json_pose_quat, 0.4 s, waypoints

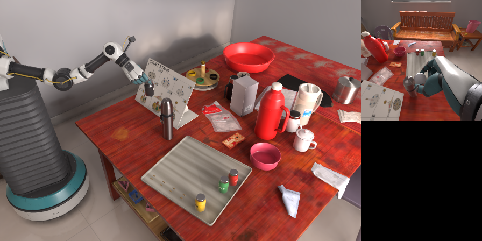R 675 -531 387, 59 1 -81, 1 -100 -1, 19, tips 15 23 124, 16 70 125, 7 45 63, -10 42 56, -22 41 51. Base. Camera 268 -1663 1124, 35 68 -64, 89 -46 0
{"arm": {"position": [0.675, -0.531, 0.387], "rotation": [0.005, -0.951, -0.006, -0.309], "gripper": 0.019, "thumb": [0.015, 0.023, 0.124], "index": [0.016, 0.070, 0.125], "middle": [0.007, 0.045, 0.063], "ring": [-0.010, 0.042, 0.056], "little": [-0.022, 0.041, 0.051]}, "base": [0.000, 0.000, 0.000]}

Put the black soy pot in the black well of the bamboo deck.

{"arm": {"position": [0.674, -0.531, 0.388], "gripper": 0.004, "thumb": [0.017, 0.042, 0.120], "index": [0.018, 0.052, 0.120], "ring": [-0.011, 0.043, 0.056], "little": [-0.021, 0.041, 0.051]}, "base": [0.009, 0.004, -0.002]}
